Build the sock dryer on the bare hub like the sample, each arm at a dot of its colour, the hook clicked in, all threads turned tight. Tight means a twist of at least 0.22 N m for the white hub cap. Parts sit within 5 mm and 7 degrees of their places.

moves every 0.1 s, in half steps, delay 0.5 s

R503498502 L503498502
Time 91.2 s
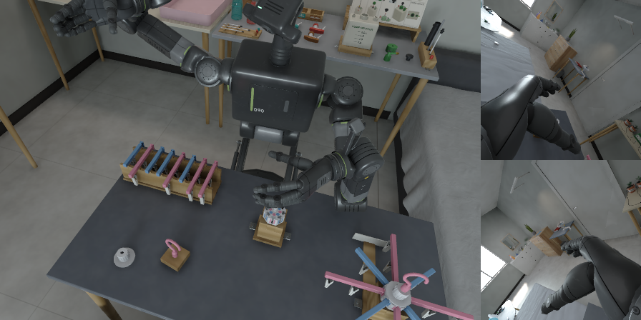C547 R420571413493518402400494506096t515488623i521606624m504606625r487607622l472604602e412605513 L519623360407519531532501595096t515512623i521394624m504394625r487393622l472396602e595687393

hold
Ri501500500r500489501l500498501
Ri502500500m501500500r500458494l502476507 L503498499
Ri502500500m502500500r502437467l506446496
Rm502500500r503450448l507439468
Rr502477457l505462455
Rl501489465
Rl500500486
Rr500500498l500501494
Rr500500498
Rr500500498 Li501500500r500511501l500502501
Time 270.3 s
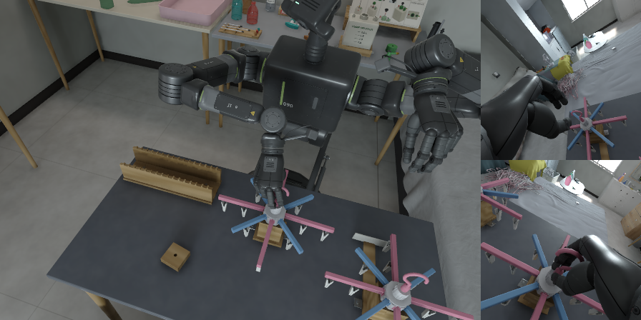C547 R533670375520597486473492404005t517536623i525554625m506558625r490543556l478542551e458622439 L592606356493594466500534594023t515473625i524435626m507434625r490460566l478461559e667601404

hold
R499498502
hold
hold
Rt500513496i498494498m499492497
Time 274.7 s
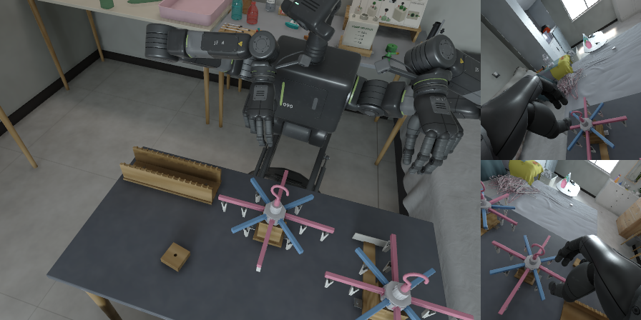C547 R524633401520597488473494404037t515521624i524572625m506573625r490540566l479539559e448602460 L592607356493594466500534594023t515473625i524435626m507434625r490460566l478461559e667601404

done
